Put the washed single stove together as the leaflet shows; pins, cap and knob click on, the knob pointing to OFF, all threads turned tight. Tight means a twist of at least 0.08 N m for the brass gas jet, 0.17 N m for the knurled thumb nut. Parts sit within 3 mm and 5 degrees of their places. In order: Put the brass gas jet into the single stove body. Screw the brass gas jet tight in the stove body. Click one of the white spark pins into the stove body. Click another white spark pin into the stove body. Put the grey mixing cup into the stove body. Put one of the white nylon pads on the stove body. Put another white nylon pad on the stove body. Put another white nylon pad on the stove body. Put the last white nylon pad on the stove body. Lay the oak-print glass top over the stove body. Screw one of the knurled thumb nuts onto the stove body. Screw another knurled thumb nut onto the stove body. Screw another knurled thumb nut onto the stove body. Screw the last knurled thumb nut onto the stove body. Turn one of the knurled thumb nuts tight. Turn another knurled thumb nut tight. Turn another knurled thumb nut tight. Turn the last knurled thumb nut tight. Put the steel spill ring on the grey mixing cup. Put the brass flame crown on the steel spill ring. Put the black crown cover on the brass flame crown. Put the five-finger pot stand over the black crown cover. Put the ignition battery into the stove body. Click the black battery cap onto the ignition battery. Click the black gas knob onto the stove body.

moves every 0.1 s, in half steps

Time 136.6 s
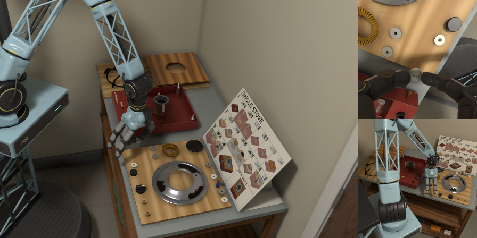C541 R479791549500600500422500438016t500477658i530610667m500516661r470610667e419631586

R501488607502484500500
R503488607502484500500
R505488598502486500500
R505490582500488502500
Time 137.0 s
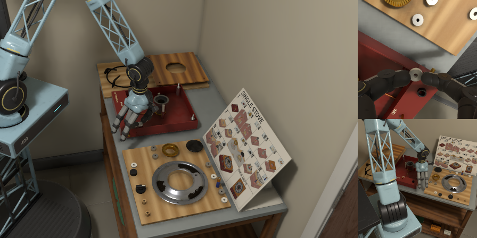C541 R480788571500600500429500429016t500477658i530610667m500516661r470610667e409631595

R504492562500490502500
R503496532
R501498508
hold
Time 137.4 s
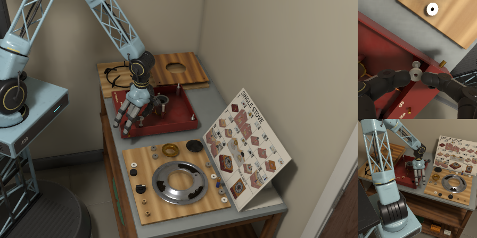C541 R480787577499600500431500427016t500477658i530610667m500516661r470610667e407632598

hold
R500512498502500498500
R501524496
R501528496
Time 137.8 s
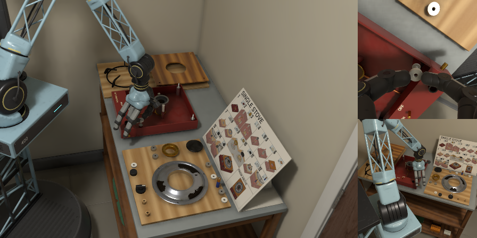C541 R481791577500600501431501427016t500477658i530610667m500516661r470610667e408633598

R500528498
R498524500
R500518500
hold
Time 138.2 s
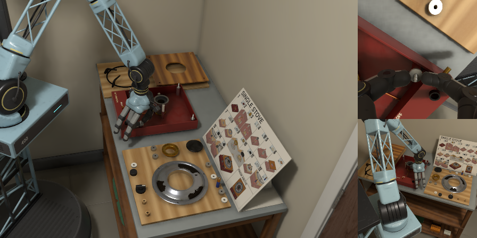C541 R480796577500600501431501427016t500477658i530610667m500516661r470610667e412635599

R500502500
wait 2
Rt500501500m500498499
Rt500501500m500499500
Rt500499500m500501500
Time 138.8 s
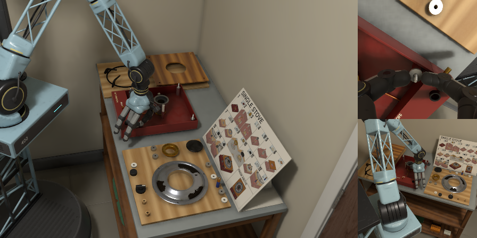C541 R481796577500600501431501427016t500477659i530610667m500516661r470610667e412635599

hold
Rt500498500m500502500
Rt500496500i500506496m500506500r500506496
Rt500495499i500509494m500508499r500509494
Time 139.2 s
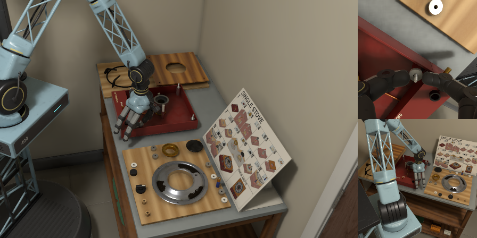C541 R481796577500600501431501427020t500475659i530611666m500518661r470611667e412635599

Rt500497499i500511492r500511492
Rt500499500
Rt500501500i500506496r500506496
R500486498
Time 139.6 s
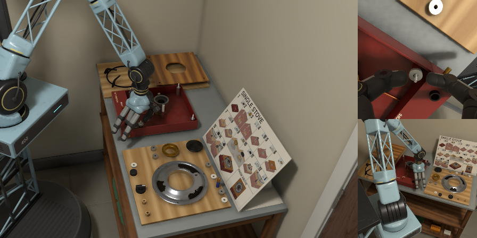C541 R481796577500600501431501427029t500473658i530622659m500525660r470622659e412635599

R500458498e470482501
R514444486498498500500t500497500m500503500e473482496
R538450460496496503500t500493500m500507500e502492486
R562470434497496505500t500490500m500509500e538508482
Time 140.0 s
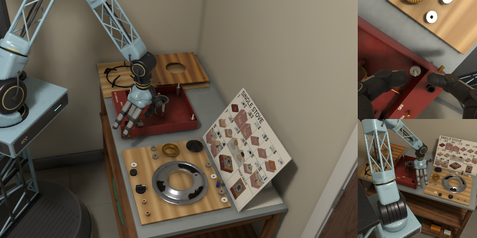C541 R484786573500600500432500426033t500471658i530624657m500527660r470624657e409632597

R574486418497496505500t500489506m500511506e562522482
R577496413496494503500t500488511m500511511e572532481
R579502413496494503500t500488515m500509513e576536478
R579500413494496503500t500490513m500508512
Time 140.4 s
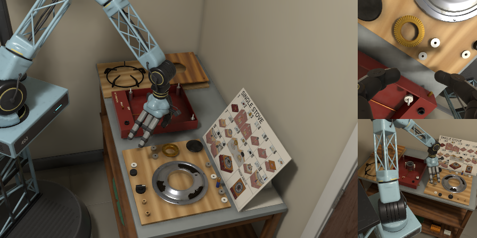C541 R501784555497600497436496424061t500457668i530624657m500542670r470624657e424639593

R580500415494496503500
R580500415496494503500
R581500412496494503500
R579500413496496501500
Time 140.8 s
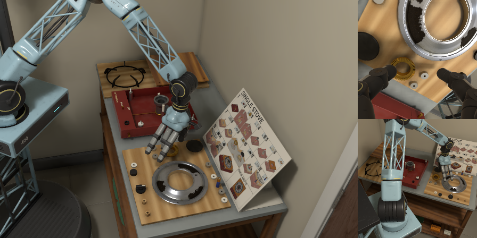C541 R519784536494600494439491421073t500450677i530624657m500546678r470624657e441648585

R579500413494494501500
R579500413494494501500e565552460
R579500413496496501500e562556456
R580500415496496501500e561556448
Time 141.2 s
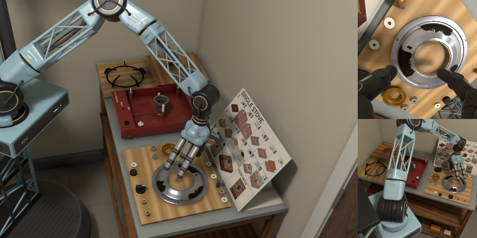C541 R537784517492599490442487419072t500451676i530624657m500546678r470624657e455659576

R579500413494494503500
R579500413494494503500
R580502415496494501500
R576508415496494499500
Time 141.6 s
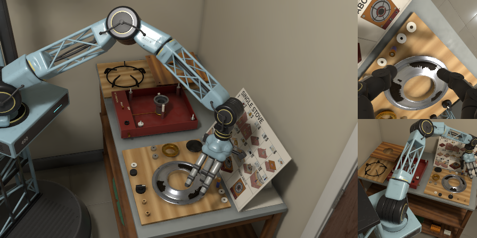C541 R554784498489598486446482417072t500451676i530624657m500546678r470624657e468673561

R572520420496496501500
R559534438496496501500
R537544462
R516536483
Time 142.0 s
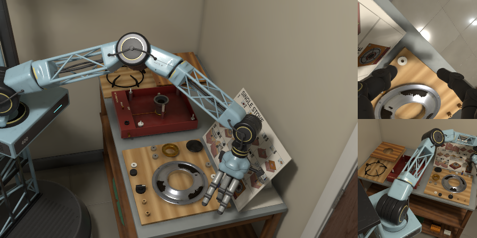C541 R567791484488598483449479416072t500451676i530624657m500546678r470624657e477688547

hold
R500504500
hold
hold
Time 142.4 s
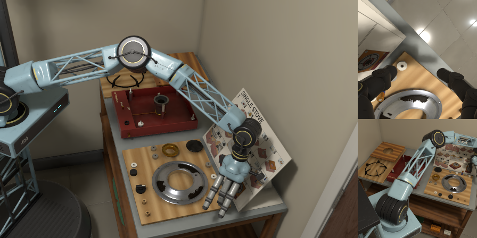C541 R567793483489598483449480416072t500451676i530624657m500546678r470624657e478689547

R500520502
R503538504498500500500
R502542502
R498532498e505520507
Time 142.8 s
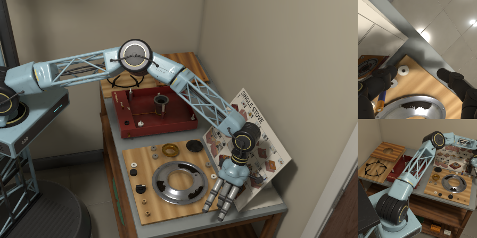C541 R568800484489598482449479417072t500451676i530624657m500546678r470624657e479693547

R489516492
R482506491
R480500489
R480498489
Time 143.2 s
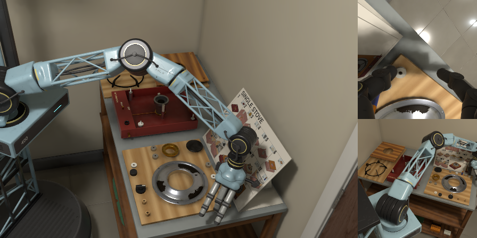C541 R564802482489598482449479417072t500451676i530624657m500546678r470624657e478692548

R480500489
R480500489
R487500492
hold
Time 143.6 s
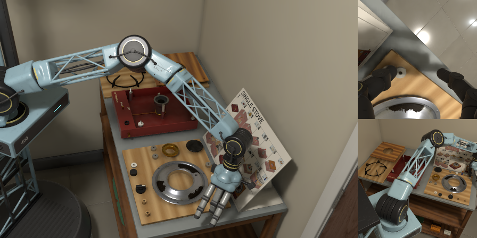C541 R561802479489598482449479417072t500451676i530624657m500546678r470624657e478689549

hold
hold
R505478503500494500500
R507458507502484500500t500502497m500498497
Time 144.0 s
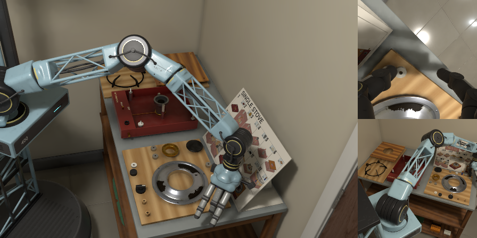C541 R561801480489598482450479416072t500451676i530624657m500546678r470624657e477688549

R503464508506474497500t500505492m500495492
R501486506506468497500t500508488m500492488
R501496506506464497500t500510485m500491486
R501498508508464499500t500510489m500491490
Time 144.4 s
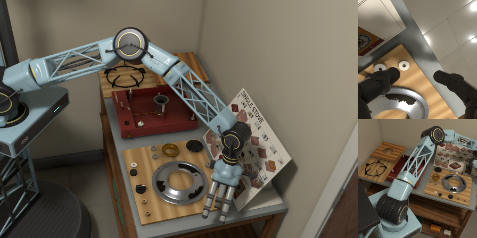C541 R562796482495599484471483406054t500460665i530624657m500537666r470624657e474681548

R499498506508464499500t500508493m500491495
R501500504506464499500m500497498
R501500506506464499500t500503499m500497499
R499500508508464499500t500503501m500497500e493484483
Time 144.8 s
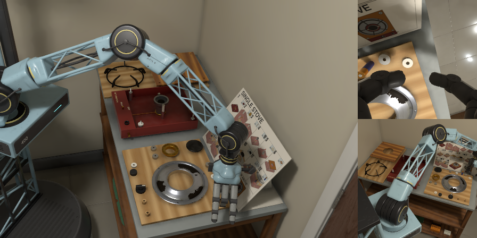C541 R562796483500599489498489401038t500468656i530624657m500530660r470624657e473676543

R501500506508464499500t500494506i500499501m500496499r500499501
R501500506506464501500t500502501i500500499m500499500r500500499
R501502506507464503500t500503499i500499500m500498499r500499500
R501504506509464503500t500504498i500501499m500500501r500501499
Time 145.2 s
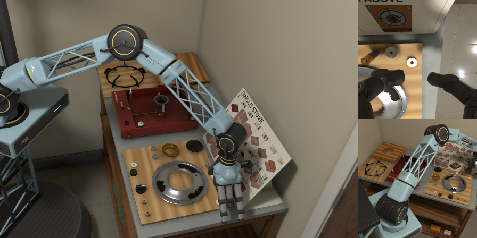C541 R562796485501600494526494404035t500469659i530623658m500527660r470623658e472673539

R501504506508466501500
R501506506506466501500m500501500
R501508506505472503500
R501510504505480503500
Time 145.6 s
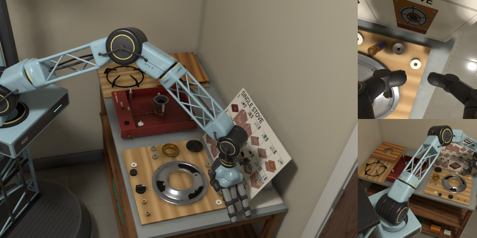C541 R563798486500600499549499413033t500470658i530625657m500527660r470625657e472673533

R500508500502490500500
hold
R500500502500500500500
hold
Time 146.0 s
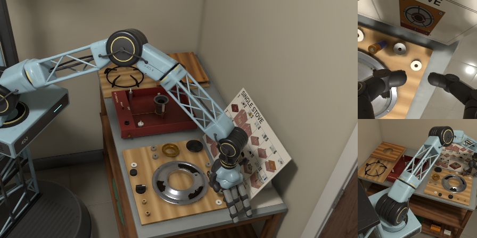C541 R563799487500600500554500416034t500471658i530625657m500527660r470625657e472673532

hold
R498520498
R498542498
R498550500
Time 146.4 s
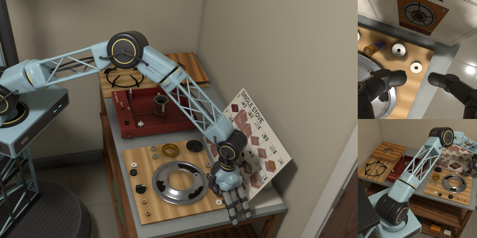C541 R562803486500600500554500416034t500471658i530625657m500527660r470625657e473676532

R500540500
R500520500
R498508500
hold
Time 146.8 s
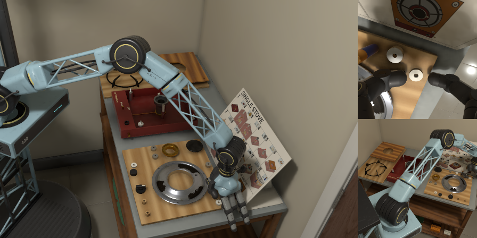C541 R562809486500600500553500415034t500471658i530625657m500527660r470625657e474679531

Rt500502500m500499500
Rt500505500m500495500
hold
Rt500504500m500495500
